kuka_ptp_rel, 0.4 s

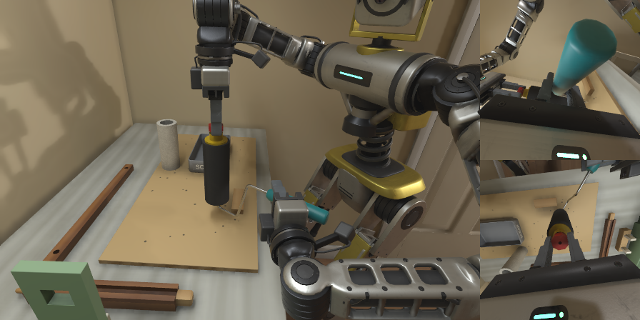R joints 110 8 -94 75 -70 94 -95, 459 11 249, -1 0 -100, 31 95 0, 29. L joints 43 52 -58 87 155 -82 -9, 377 133 142, -34 -94 0, -1 0 -100, 25. Torso joints 398. Base. Camera 622 490 448, -37 -80 -48, -92 40 4

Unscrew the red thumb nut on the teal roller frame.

R: PTP_REL {A1 -2.85, A2 0.08, A3 4.17, A4 0.34, A5 -3.72, A6 2.70, A7 -42.03}
R: GRIP(38.7)
L: GRIP(0.3)
